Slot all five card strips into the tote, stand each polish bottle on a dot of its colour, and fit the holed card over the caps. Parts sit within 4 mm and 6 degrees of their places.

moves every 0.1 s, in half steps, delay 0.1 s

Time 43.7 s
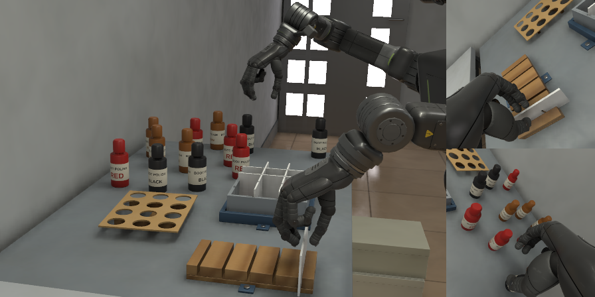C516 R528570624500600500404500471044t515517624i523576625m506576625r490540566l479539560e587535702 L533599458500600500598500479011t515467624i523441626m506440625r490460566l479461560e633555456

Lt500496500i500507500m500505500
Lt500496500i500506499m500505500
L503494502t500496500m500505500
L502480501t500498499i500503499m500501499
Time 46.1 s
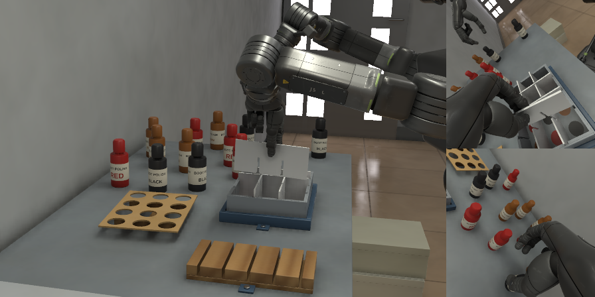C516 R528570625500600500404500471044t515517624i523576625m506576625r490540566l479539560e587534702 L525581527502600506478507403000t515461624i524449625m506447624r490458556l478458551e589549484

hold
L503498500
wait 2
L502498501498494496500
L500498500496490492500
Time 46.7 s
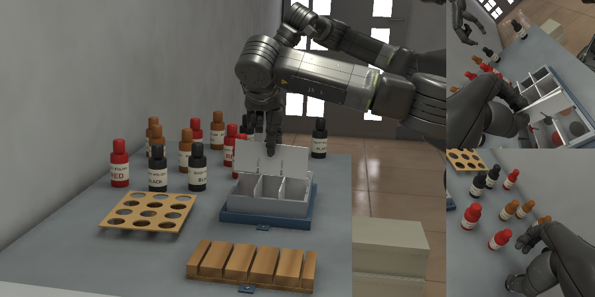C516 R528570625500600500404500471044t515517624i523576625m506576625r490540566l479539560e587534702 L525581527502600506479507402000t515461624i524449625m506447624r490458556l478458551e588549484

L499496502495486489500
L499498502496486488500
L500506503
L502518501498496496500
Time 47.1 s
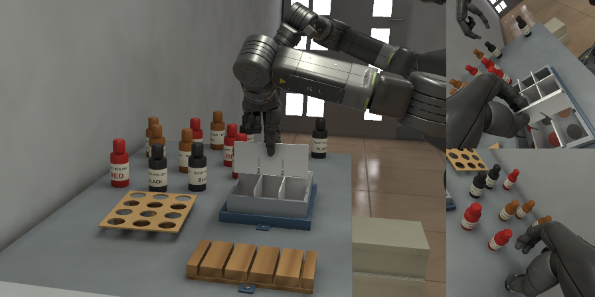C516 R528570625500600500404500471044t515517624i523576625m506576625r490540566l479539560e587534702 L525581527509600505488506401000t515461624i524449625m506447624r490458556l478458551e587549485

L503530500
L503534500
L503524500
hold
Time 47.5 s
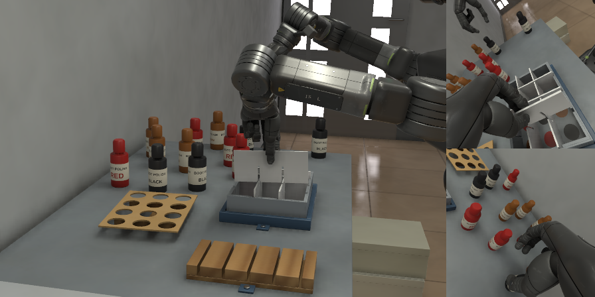C516 R528570625500600500404500471044t515517624i523576625m506576625r490540566l479539560e587534702 L525586527510599504488505401000t515461624i524449625m506447624r490458556l478458551e588552484

hold
hold
hold
Lt503487495i497508497m499504498r500499500
L503498500
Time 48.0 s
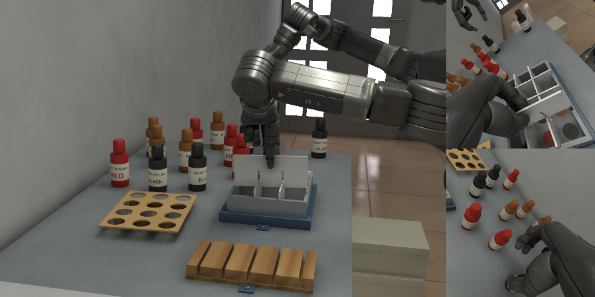C516 R528570625500600500404500471044t515517624i523576625m506576625r490540566l479539560e587534702 L525587527509599504488505401000t515461624i524449625m506447624r490458556l478458551e588552484

hold
hold
L503502500
L503504500501500498500
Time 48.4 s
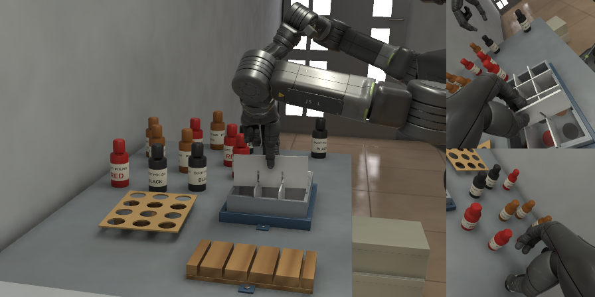C516 R528570625500600500404500471044t515517624i523576625m506576625r490540566l479539560e587534702 L525587527509599504488505401000t515461623i523449626m506447624r490457556l478458551e588552484

L500508500
L497508500e495498507
L500510500503500507500
L506514499502500511500
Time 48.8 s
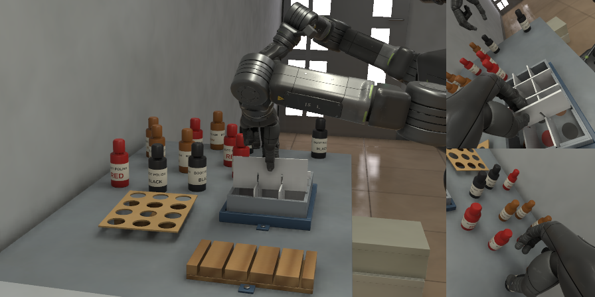C516 R528570625500600500404500471044t515517624i523576625m506576625r490540566l479539560e587535702 L525589527510599505488506401000t515461623i523449626m506447624r490457556l478458551e588552484

L508520499502500511500
L507528497
L504538498
L501546498
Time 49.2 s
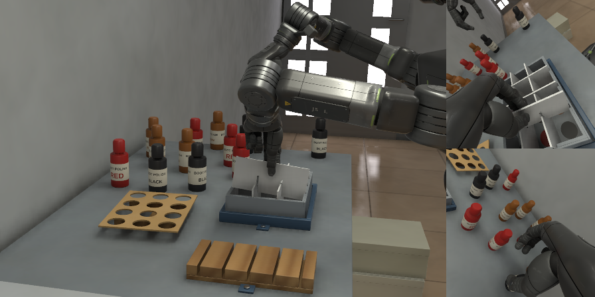C516 R528570625500600500404500471044t515517624i523576625m506576625r490540566l479539560e587535702 L526592527504600506488506401000t516460623i523448626m506446624r490457556l478458551e591554481

L500552500t501489496
L500548500
L501544498
hold
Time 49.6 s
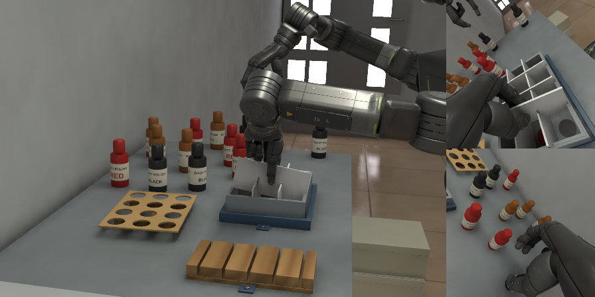C516 R529570625500600500404500471044t515517624i523576625m506576625r490540566l479539560e586535702 L526596527502600507488507401000t516462623i523450625m506448624r490457554l478458551e591556480

hold
hold
hold
L502522497
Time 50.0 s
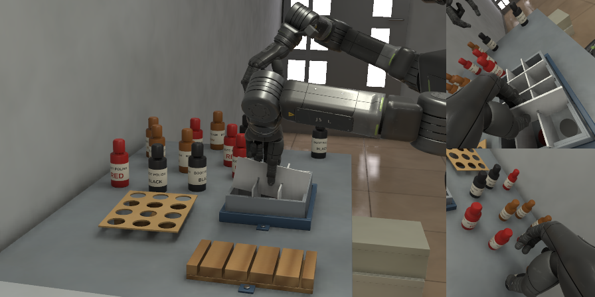C516 R529570625500600500404500471044t515517624i523576625m506576625r490540566l479539560e586535702 L526596527501600507487507401000t516462624i523450625m506448624r490457554l478458551e591556480

L500502497
L498474499e493480510
L498448499e492470511
L500432500t500487496m500505498e494466513
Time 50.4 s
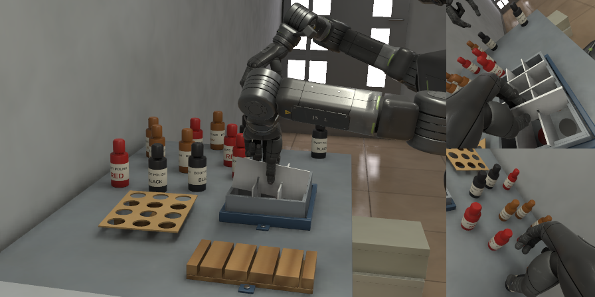C516 R527570625500600500404500471044t515517624i523576625m506576625r490540566l479539560e586535702 L525591527504600506488506401000t516462623i523449626m506447624r490457556l478458551e590554481

L503436502e497472510
L504460501
hold
hold
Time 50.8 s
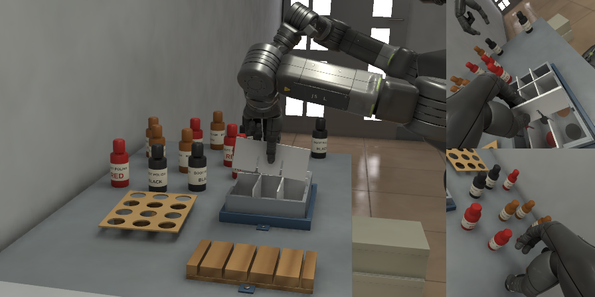C516 R528570625500600500404500471044t515517624i523576625m506576625r490540566l479539560e587535702 L525584527504600506488506401000t516462624i523449626m506447625r490457556l478458551e590550482

hold
hold
L500498503501500491500
L496498502501502481500
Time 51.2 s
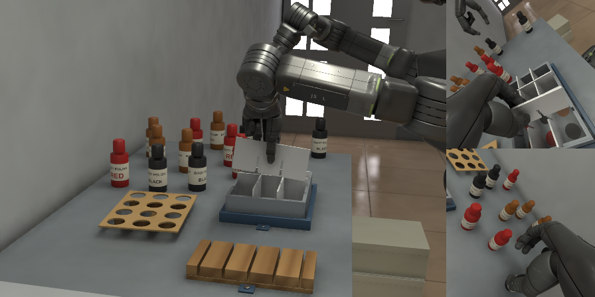C516 R528570625500600500404500471044t515517624i523576625m506576625r490540566l479539560e587535702 L525584526506600506488507401000t516462624i523449626m506447625r490457556l478458551e589550483

L493500503501502474500
L493502503500502476500
L499510502499500484500
L502520501
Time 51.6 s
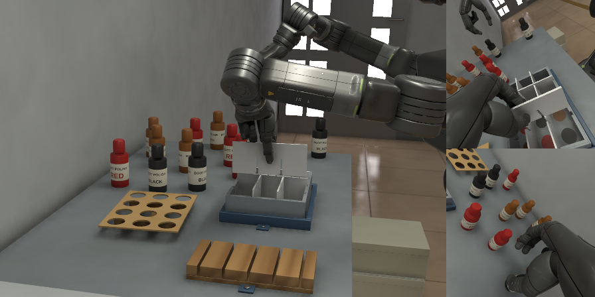C516 R528570625500600500404500471044t515517624i523576625m506576625r490540566l479539560e587535702 L524585527521598507488509401000t516462624i523449626m506447625r490457556l478458551e583550491

L504532498
L503536500500500500500
L503526500
hold
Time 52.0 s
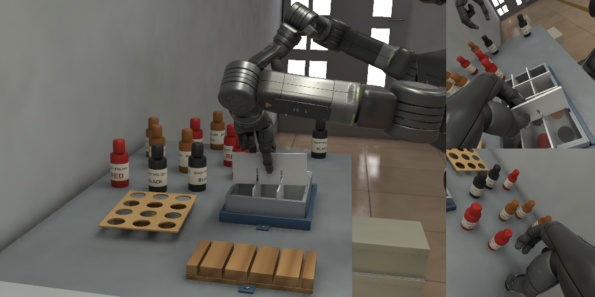C516 R528570625500600500404500471044t515517624i523576625m506576625r490540566l479539560e587535702 L524591527521597506488509401000t516462624i523449626m506447625r490457556l478458551e583554490

hold
R503498500 Lt502487496m500506497
hold
hold
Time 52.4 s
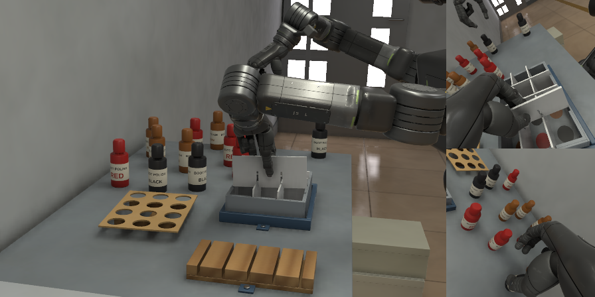C516 R528570625500600500404500471044t515517624i523576625m506576625r490540566l479539560e587535702 L524591527521598506488509401000t516462624i523449626m506447624r490457556l478458551e583554490

L503500500
L503502500
L500506500
L499508502500502503500
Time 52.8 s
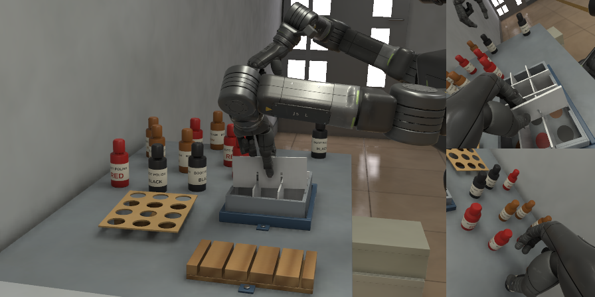C516 R528570625500600500404500471044t515517624i523576625m506576625r490540566l479539560e587535702 L524592527521598506488509401000t516462624i523449626m507447624r490457556l478458551e583554490

L500510500503502507500
L504510501503500510500
L506510499503498510500
L506512499
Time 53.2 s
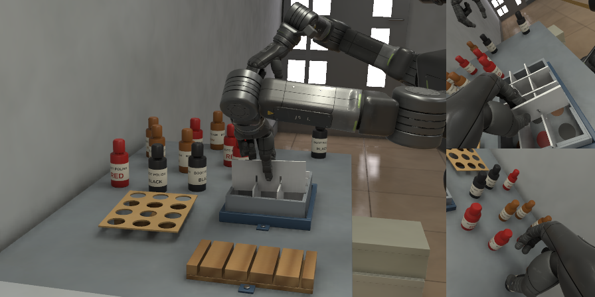C516 R528570625500600500404500471044t515517624i523576625m506576625r490540566l479539560e587535702 L524594527516598508488510401000t516461624i523449626m507447625r490457556l478458551e585555488

L506512499
L506514499
L503498500500500500500
hold
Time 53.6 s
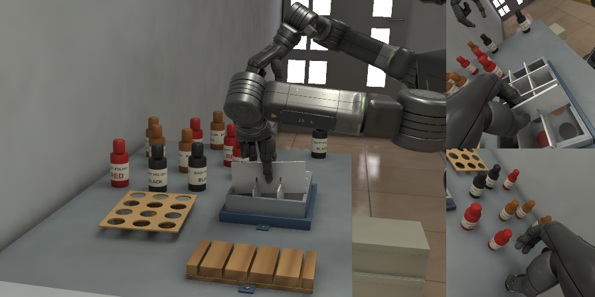C516 R528570625500600500404500471044t515517624i523576625m506576625r490540566l479539560e587535702 L524595527515598508488510401000t516461624i523449626m507448624r490457556l478458551e585556487

hold
hold
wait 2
L504496498
L504486498
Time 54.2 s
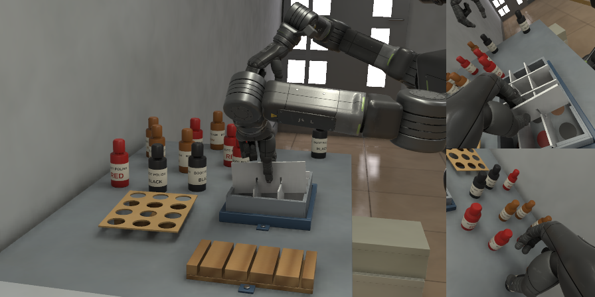C516 R528570625500600500404500471044t515517624i523576625m506576625r490540566l479539560e587535702 L524594527515598508488510401000t516462624i523449626m507448624r490457556l478458551e585556487

L506474499
L503456502
L503446502
L502448501
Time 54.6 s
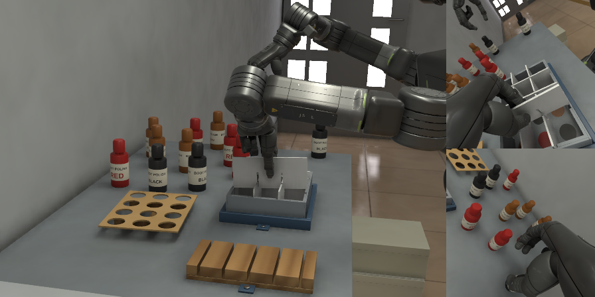C516 R528570625500600500404500471044t515517624i523576625m506576625r490540566l479539560e587535702 L525589527515598508488510401000t516462624i523449626m507448624r490457556l478458551e585553487

L502460501
L503478500
hold
L503496500
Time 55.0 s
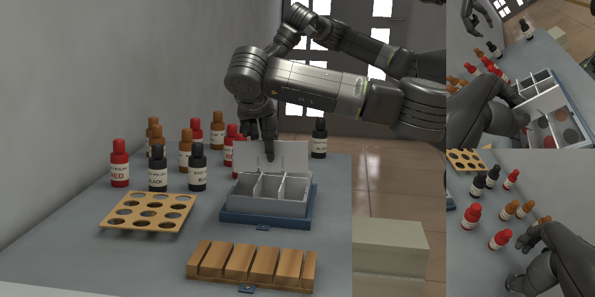C516 R528570625500600500404500471044t515517624i523576625m506576625r490540566l479539560e587535702 L525583527515598508488510401000t516462624i523449626m507448624r490457556l478458551e585551488

hold
hold
L504498501500502507500
L506498499498504513500
L508498499499504519500t503487495i499507497
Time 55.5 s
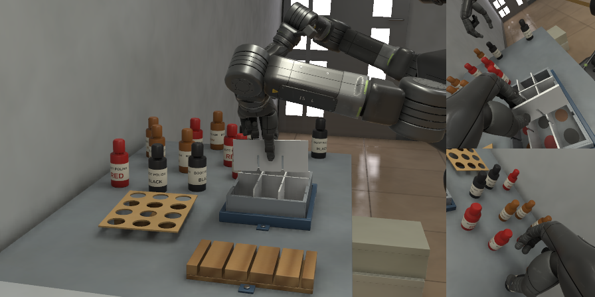C516 R528570625500600500404500471044t515517624i523576625m506576625r490540566l479539560e587535702 L525583527512599508486509401000t516462624i523449626m507448624r490457556l478458551e586551486

L507498500499504519500e519496477
L506514499
L503528500
L501542498
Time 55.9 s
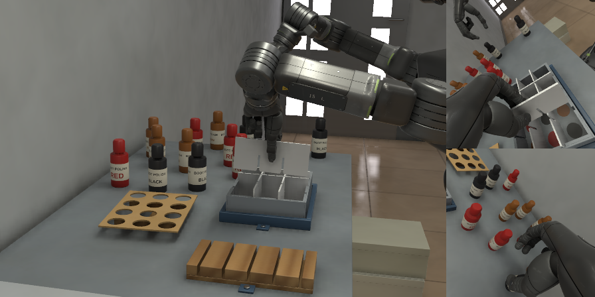C516 R528570625500600500404500471044t515517624i523576625m506576625r490540566l479539560e587534702 L525585526504600507484507402000t517461624i524449626m507448624r490457556l478458551e589552483

L500540500
L502526501
hold
hold
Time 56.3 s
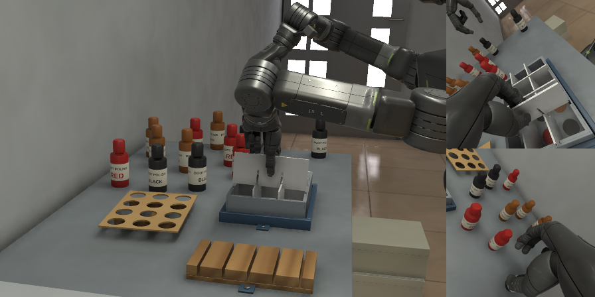C516 R528570625500600500404500471044t515517624i523576625m506576625r490540566l479539560e587534702 L525591526504600507484507402000t517461624i524449626m507448624r490457556l478458551e589555482

hold
hold
L502500501502502501500
L502500501502506504500
L503500500502506504500
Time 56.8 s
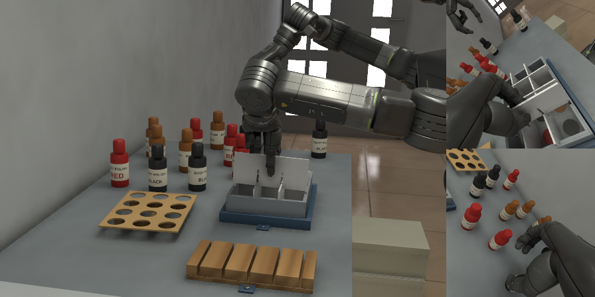C516 R528570625500600500404500471044t515517624i523576625m506576625r490540566l479539560e587534702 L525591526503600507483508402000t517461624i524449626m507448624r490457556l478458551e589555482

L503500500
L504504501
L506506499
L506508499500500497500
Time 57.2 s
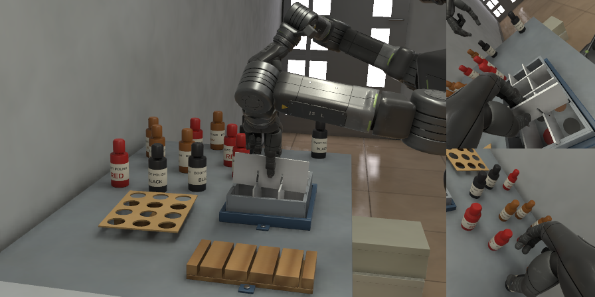C516 R528570625500600500404500471044t515517624i523576625m506576625r490540566l479539560e587534702 L525592527502600508481508402000t517461624i524449626m507448624r490457556l478458551e589556482

L503508500499500494500
L499510502499500492500
L499510502499500492500
L499510502
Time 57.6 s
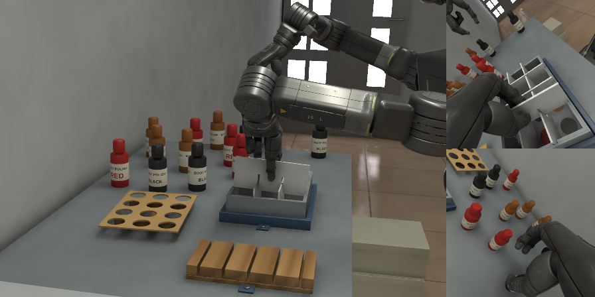C516 R528570625500600500404500471044t515517624i523576625m506576625r490540566l479539560e587534702 L525594526507599507481509402000t517461624i524449626m507448624r490457556l478458551e588557484

L502510501
L502512501
L502512501
L500512500
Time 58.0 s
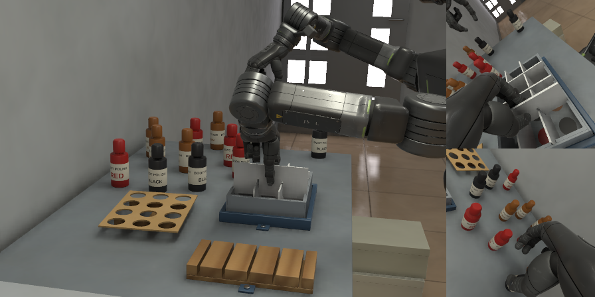C516 R528570625500600500404500471044t515517624i523576625m506576625r490540566l479539560e587534702 L525597527508599507481509402000t517461624i524449626m507448624r490457556l478458551e587558484

L500510500e495498504
L502510501
L503510500
L503510500
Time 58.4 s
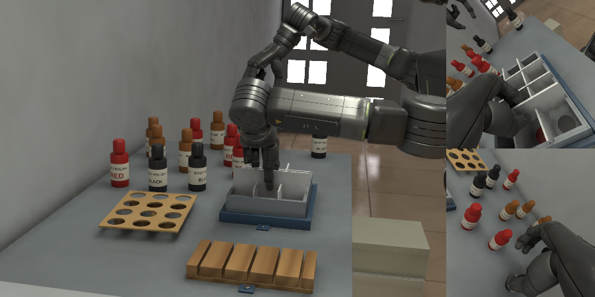C516 R528570625500600500404500471044t515517624i523576625m506576625r490540566l479539560e587535702 L525599527508599507481509402000t517461624i524449626m507448624r490457556l478458551e587558484

L503512500
L502510501
L502510501
L502508501
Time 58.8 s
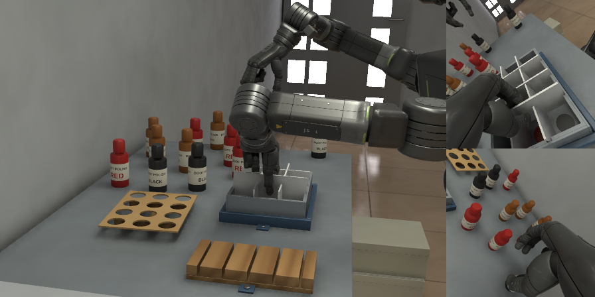C516 R528570625500600500404500471044t515517624i523576625m506576625r490540566l479539560e587535702 L525602527508599507481509402000t517461624i524449626m507448624r490457556l478458551e588559484

L503506500
hold
hold
hold
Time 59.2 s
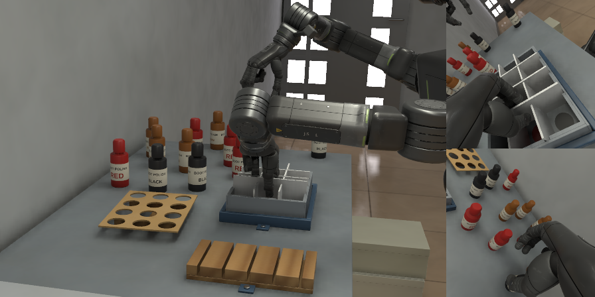C516 R528570625500600500404500471044t515517624i523576625m506576625r490540566l479539560e587535702 L525603526508599507481509402000t517461624i524449626m507448624r490457556l478458551e588560484

Lt501491497i498506498m499504498
Lt500497499i500502499m500501499
Lt500501500i500499500m500499500
Lt500501500m500499500
Lt500502500i500498500m500498500
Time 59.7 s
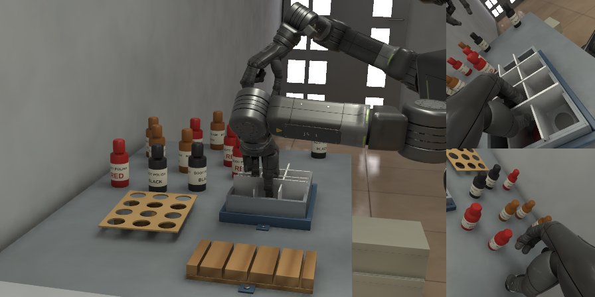C516 R528570625500600500404500471044t515517624i523576625m506576625r490540566l479539560e587535702 L525603526508599507481509402001t517463624i524447626m507446625r490457556l478458551e588560484

Lt500502500i500497500m500497500
Lt500506500i500492500m500493500r500501502l500501501
Lt499505500i500492500r500503503l500501502
Lt499502500m500495501r500503504l501502505
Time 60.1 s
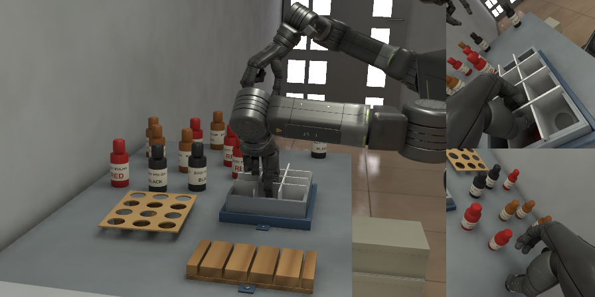C516 R528570625500600500404500471044t515517624i523576625m506576625r490540566l479539560e587535702 L525603526508599507481509402011t517467624i524442626m506441624r490458557l478458551e588560484

Lt499500500r500501506l501501503
Lt499500500r500500505l501502504
Lr500501503l501502503
Lr500500502
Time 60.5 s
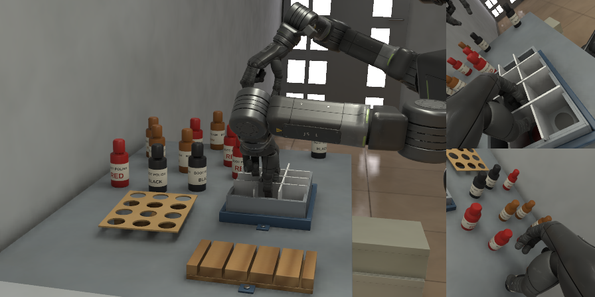C516 R528570625500600500404500471044t515517624i523576625m506576625r490540566l479539560e587535702 L525603526508599507481509402015t516468624i524438626m506438625r490460563l479461557e588560484

Lr500500502l500500502
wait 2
L502496501
L502490501495502504500
L504482501491504509500
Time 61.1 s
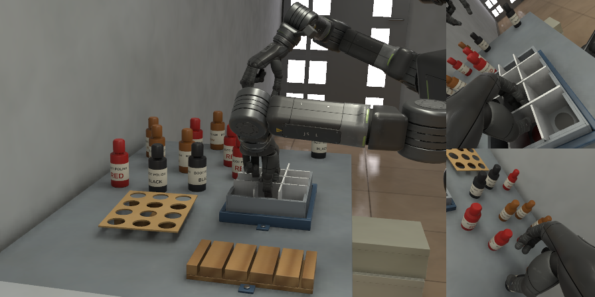C516 R528570625500600500404500471044t515517624i523576625m506576625r490540566l479539560e587535702 L525602526507600506481508402015t516468624i524438626m506438625r490460566l479461559e588559484

L504478501489504512500
L504480501491504513500
L504486501494502508500
hold
